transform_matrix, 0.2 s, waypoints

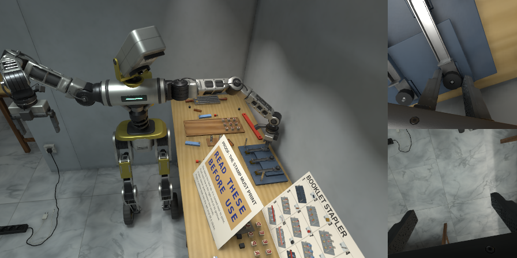R 317 -340 421, 0 0 -100, 0 100 0, 110. L 139 732 54, 0 0 -100, -81 58 0, 31. Base. Camera 1096 109 1009, -77 14 -63, 15 99 4
right matrix: -1.000 0.000 0.000 0.317 0.000 1.000 0.001 -0.340 0.000 0.001 -1.000 0.421; gripper: 0.110
left matrix: -0.584 -0.812 0.003 0.139 -0.812 0.584 0.001 0.732 -0.003 -0.002 -1.000 0.054; gripper: 0.031
base: 0.000 0.000 0.000

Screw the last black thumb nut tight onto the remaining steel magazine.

right matrix: -1.000 -0.001 0.000 0.317 -0.001 1.000 0.001 -0.340 0.000 0.001 -1.000 0.421
left matrix: -0.354 -0.935 0.003 0.139 -0.935 0.354 0.002 0.732 -0.003 -0.002 -1.000 0.061
